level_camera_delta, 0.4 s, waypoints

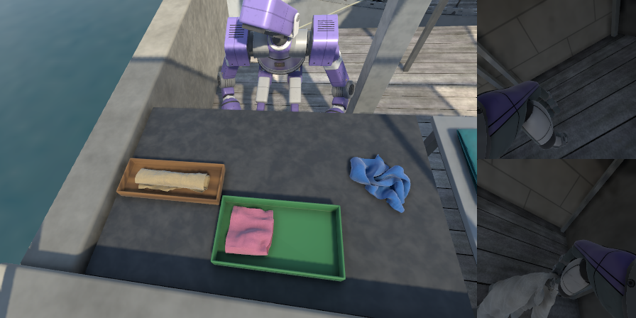R -178 1347 826, -2 100 -3, -46 -4 -89, 0, tips 17 44 122, 21 57 125, 5 55 125, -13 51 121. L 287 1311 695, -12 99 11, 15 -9 99, 39, tips 15 -20 124, 21 -74 125, 4 -74 125, -13 -74 122. Base. Camera 1647, -9 85 52, 99 11 0

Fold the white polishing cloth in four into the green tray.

R500491500t502523488i498483492m500492496r500500500 L500490500500500500501t500500500i500500500 B500500500
